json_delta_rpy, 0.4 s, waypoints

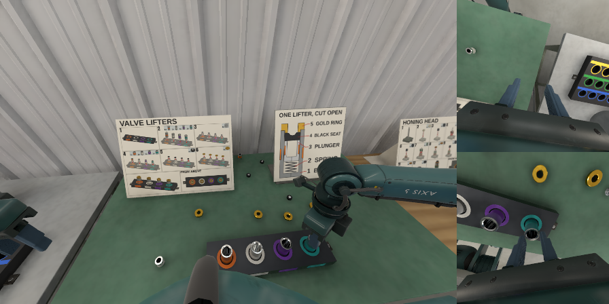R 262 -266 84, -15 -9 -98, 50 -87 0, 28. L 289 380 173, 0 0 -100, 0 100 0, 50. Base. Head -7 38. Camera 115 -10 511, 78 -10 -62, -12 -99 0

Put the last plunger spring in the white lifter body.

{"right": {"position": {"x": 5.2, "y": -6.6, "z": 10.0}, "rotation": {"roll": 0.0, "pitch": 0.0, "yaw": -0.1}}}
